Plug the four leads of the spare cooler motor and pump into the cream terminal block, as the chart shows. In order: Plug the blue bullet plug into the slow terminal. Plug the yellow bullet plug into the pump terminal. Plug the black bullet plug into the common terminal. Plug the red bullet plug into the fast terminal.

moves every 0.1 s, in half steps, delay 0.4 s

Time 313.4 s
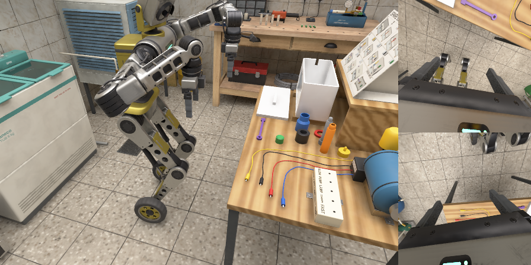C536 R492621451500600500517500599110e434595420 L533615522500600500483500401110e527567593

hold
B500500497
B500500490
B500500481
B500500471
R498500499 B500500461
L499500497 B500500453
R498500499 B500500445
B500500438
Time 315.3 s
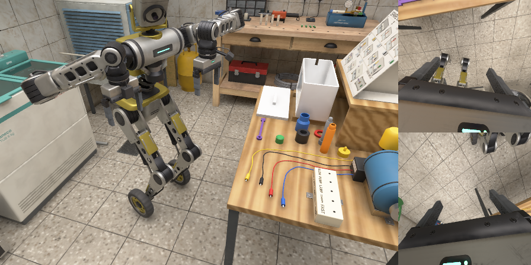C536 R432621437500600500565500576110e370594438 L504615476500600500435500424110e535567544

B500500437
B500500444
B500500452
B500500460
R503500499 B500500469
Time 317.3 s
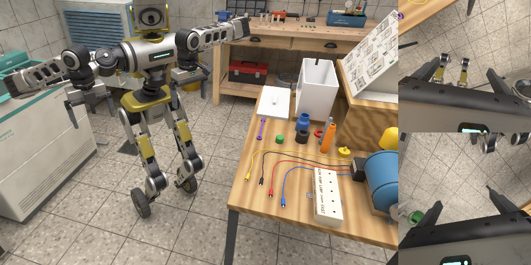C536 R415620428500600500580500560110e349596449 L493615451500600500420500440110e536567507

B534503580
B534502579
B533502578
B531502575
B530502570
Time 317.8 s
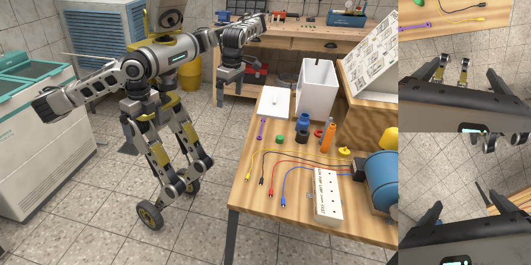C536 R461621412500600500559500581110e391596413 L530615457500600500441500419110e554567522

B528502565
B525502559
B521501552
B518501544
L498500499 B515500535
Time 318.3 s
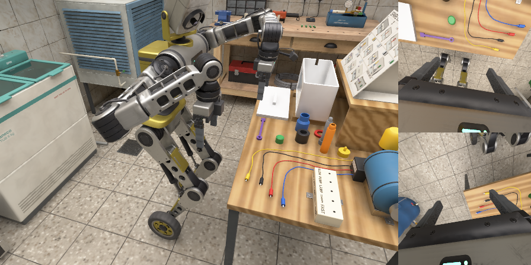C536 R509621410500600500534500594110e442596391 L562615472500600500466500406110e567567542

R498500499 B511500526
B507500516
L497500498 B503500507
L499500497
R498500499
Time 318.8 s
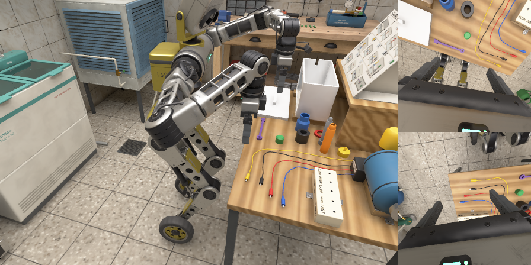C536 R537621415500600500517500598110e477596385 L578615486500600500483500402110e572567557

hold
hold
hold
R506502497497512498460
R514506492493528496460
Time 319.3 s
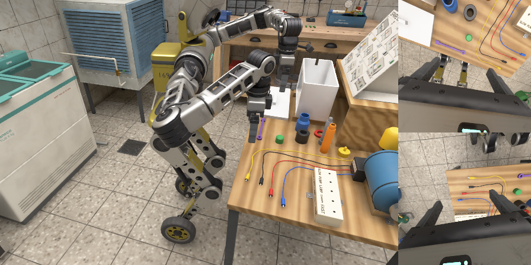C536 R540621416500600500515500599110e482595384 L580615487500600500484500401110e572567558

R526512483491544492460
R539520474487554490460
R549532468485560489466e534522501
R556544463484560491500e536518502
R557554462483560490500e533520503
R556562463484560488500
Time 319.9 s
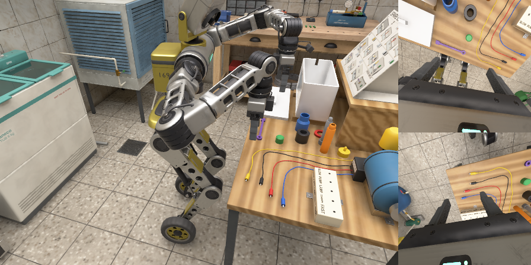C536 R543622414502600495534504594065e485597384 L580615487500600500484500401110e572567558

R551568465485560489500
R547572467485560489500e534528509
R544576472484558488500e535530511
R537578476484558488500e538536515
R530580480485560489500
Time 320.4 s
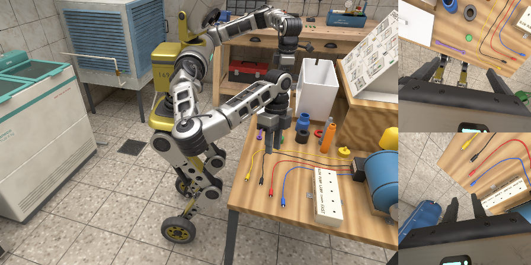C536 R557635404504598478580510560031e494604385 L580615487500600500484500401110e572567558

R524578484485558489500
R516568489487550490500
R509554493490538494500
R504536498493522496500
R502520501
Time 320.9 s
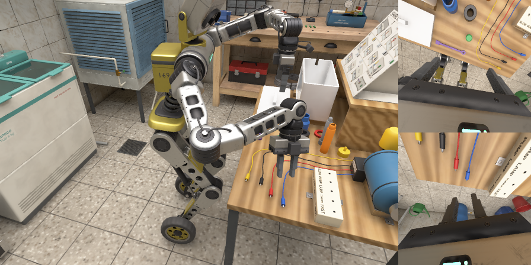C536 R568655397497593464600506506031e504614389 L580615487500600500485500401110e572567559

R500508500
hold
R500500500
hold
R500502500
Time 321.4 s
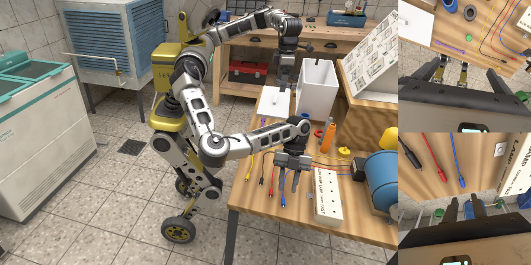C536 R571668395490590459597500476031e509620392 L580615487500600500484500401110e572567558

R498518499
R497536498
R497548501
R499552502
R500546500
R501536498
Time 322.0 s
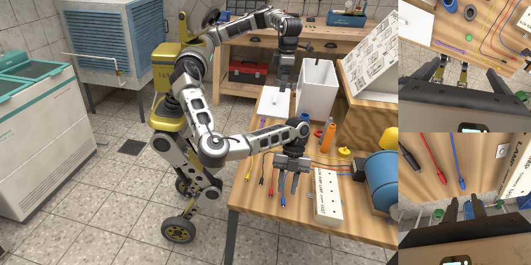C536 R571671395490590459597500477031e509621392 L580615487500600500484500401110e572567558

R500522500
R500512500
R500506500
hold
hold
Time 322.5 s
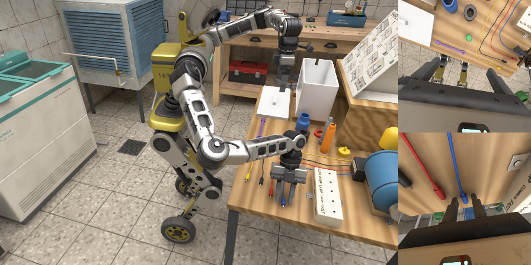C536 R570683395490591459597500477031e508624394 L580615487500600500484500401110e572567558

R500506500500500500469
hold
hold
hold
R500502500503500499500
R502492501
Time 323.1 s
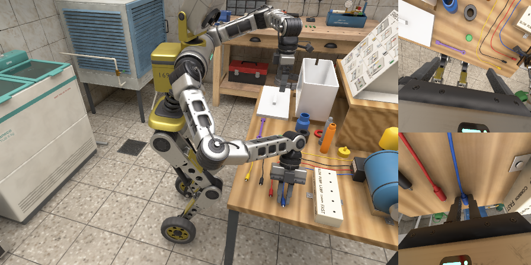C536 R570683395490590458597500476013e508625394 L580615487500600500484500401110e572567558

R506472501511502493500
R514448504527506486500
R526434511542510480500
R544428519549512476500
R561432526553514473500
R574442532556514472500
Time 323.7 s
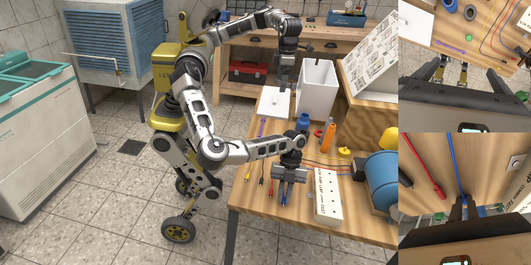C536 R571680395491592462597499476012e508624393 L580616487500600500485500401110e572567558

R585454536556514472500
R592466540553514473500
R593478543553514473500
R591490542554514471500
R585502541554514471500
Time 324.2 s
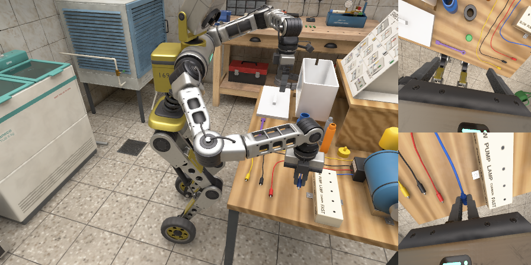C536 R584663401512599506592492462012e507619391 L580615487500600500485500401110e572567558

R577514538553514473500
R561522534552514475500
R542526527550514474500e510554543
R527522518540512479500
R513518510523508488500
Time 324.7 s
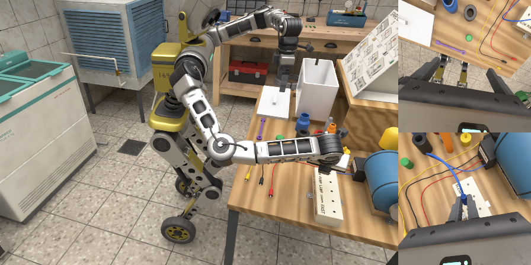C536 R609657412539577550584492446012e517626398 L580615487500600500484500401110e572567558

R506510506510504494500
hold
hold
hold
hold
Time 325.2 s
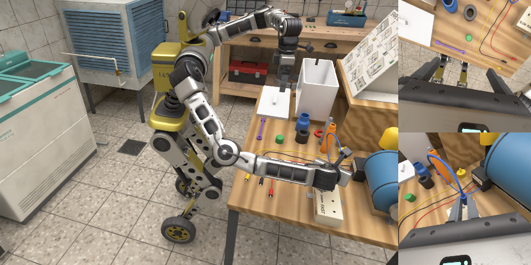C536 R620663418558544569576500436012e521637407 L580615487500600500484500401110e572567559

R491506507
R486512512
R488514509
R496512502
R500512500
R500516500
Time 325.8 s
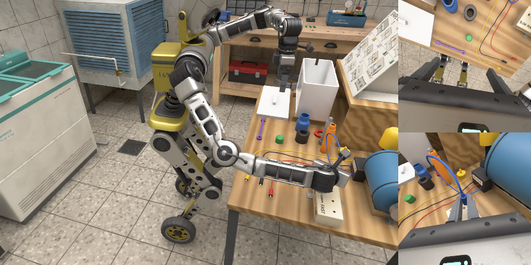C536 R619664419559542569576500435012e520638408 L580615487500600500485500401110e572567559

R500520500499500502500
R498526499498500503500
R497532498495500504500
R497540498
R495534497
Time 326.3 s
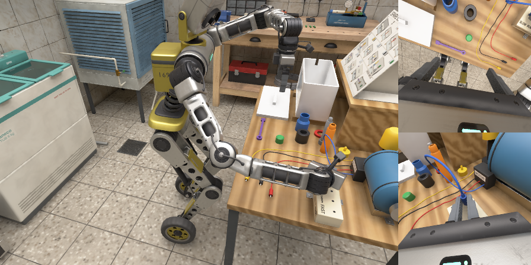C536 R618667420559542569576500435012e519639408 L580615487500600500485500401110e572567559

hold
R497534498493500508500
hold
hold
R495536497
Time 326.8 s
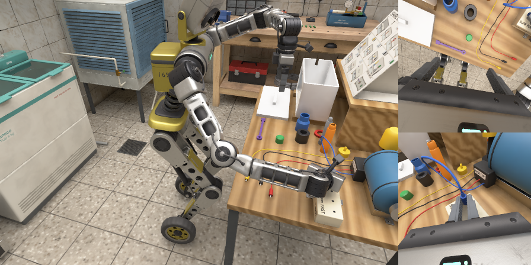C536 R618669420559541569576499435012e520640409 L580615488500600500484500401110e572567559

hold
R497524498497500505500
R498510499498500503500
R498504499498500503500
R500498500
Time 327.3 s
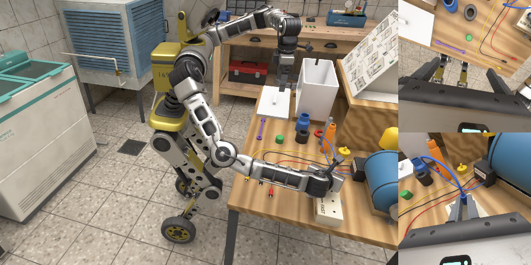C536 R618670420559541569576499435012e520640409 L580615488500600500484500401110e573567559

R500496500499500502500
hold
hold
R500500500
R500502500501500498519
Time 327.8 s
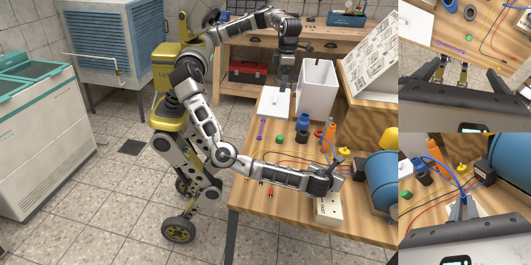C536 R618670420558543569576500435012e519640409 L580615487500600500485500401110e572567559

hold
hold
hold
R498502499
R493498496
R487494490499500502500
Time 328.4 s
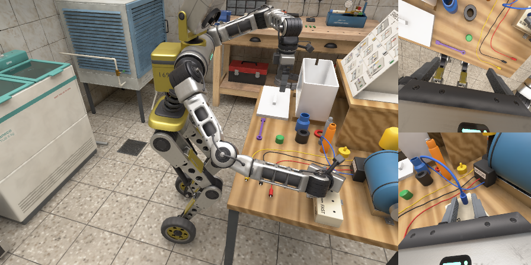C536 R618670420559542569576500435031e519640409 L580615487500600500484500401110e572567558

R476488481498500503500
R459484476493498505500
R436480474479496513500
R416478481464494523500
R398478491456492528500
R389480500453492528500
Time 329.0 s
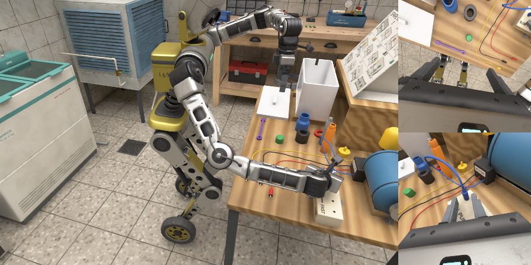C536 R614668417558544569576500435031e516639407 L580615487500600500484500401110e572567559

R381484509452490530500e426426452
R379490517451490532500e439420462
R380498522451492532500e452422472
R383504526451492532500
R391514529451490532500
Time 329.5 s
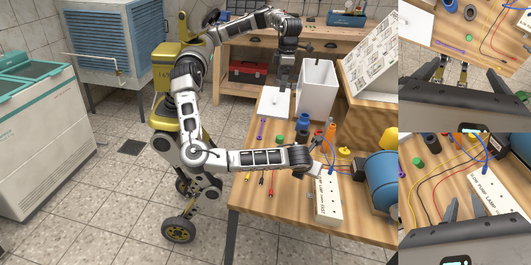C536 R588662414541577549581495441031e496628392 L580615487500600500484500401110e573567558

R401522526451490532500
R420530522451492532500
R439534517452492530500
R461534512456492528500e566568530
R479530508460494525500e573544526
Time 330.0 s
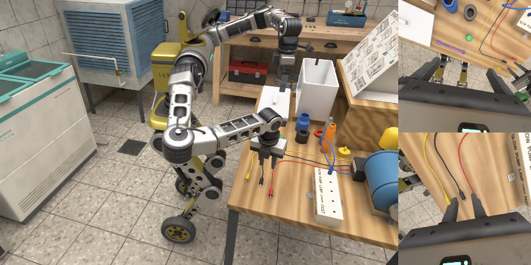C536 R557664421512599509587494451031e485610386 L580615487500600500485500401110e572567558

R491524504467494520500e568514519
R496518502478496515500e551496511
R498512499488498509500e530492504
R500506500e512494500
hold
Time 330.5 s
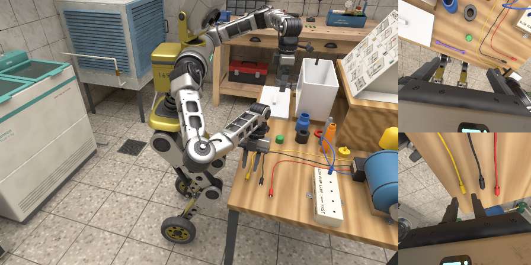C536 R544672425488594469591498459031e498624391 L580615487500600500484500401110e572567558

hold
hold
R499518497500502500500e499498497
R498536496500504500500e501496498
R499538497
R500532500
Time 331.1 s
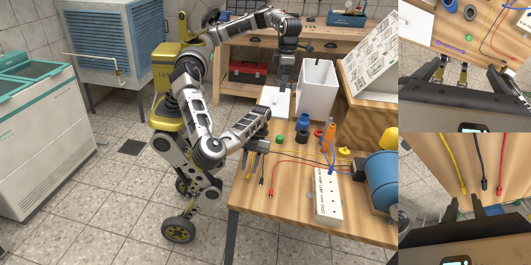C536 R544674425483591461592500460031e506623392 L580615487500600500484500401110e572567558

R499524502
R499514502500500500469
R500506500
hold
hold
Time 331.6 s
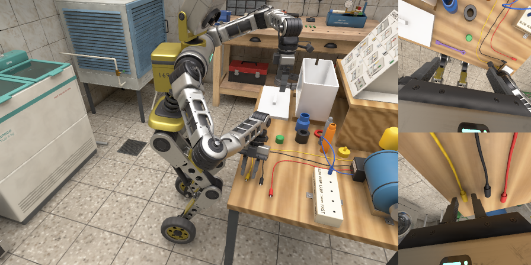C536 R544682425482591462591500459031e506624392 L580615487500600500484500401110e572567558

hold
R501496498501500498500
R504486498504500498500
R509466496512504491500
R519450495525506482500
R537440489535508476500
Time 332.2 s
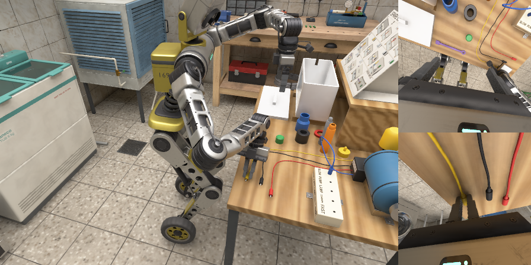C536 R544683425482591461591500459012e506624393 L580615487500600500484500401110e572567558

R558436483542510471500
R581438476544510468500
R599444470544510468500
R613456466544510468500
R622466465544510468500
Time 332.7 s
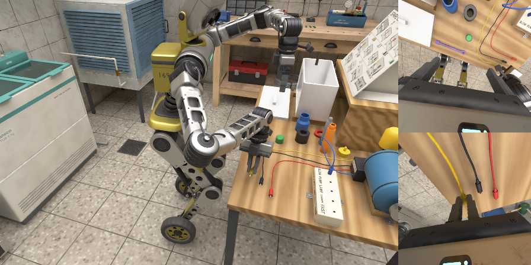C536 R549673423492597478589497455012e499615388 L580615487500600500484500401110e572567558

R627476465544510468500
R626484467544510468500
R619496470544510468500
R614506476544510468500
R600516484543510470500
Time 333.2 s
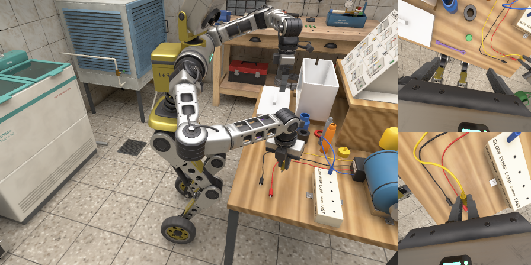C536 R576659415521596519582493444012e495609386 L580615487500600500484500401110e572567559

R581524492543510470500
R556528500541510470500
R534528506536510475500
R518520508524506484500
R508514507511502493500
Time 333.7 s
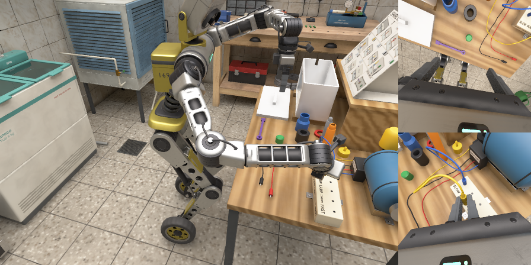C536 R608658407550570551575495434012e509621392 L580615487500600500484500401110e572567559

R504506505
R501504503
R499502502500500500500
hold
hold
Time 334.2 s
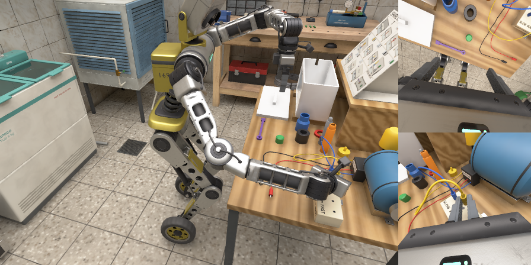C536 R617663407565543562569500428012e514631399 L580615487500600500484500401110e572567559

hold
R492504509503500499500
R485510517504500498500
R488512512
R496512502501500498500
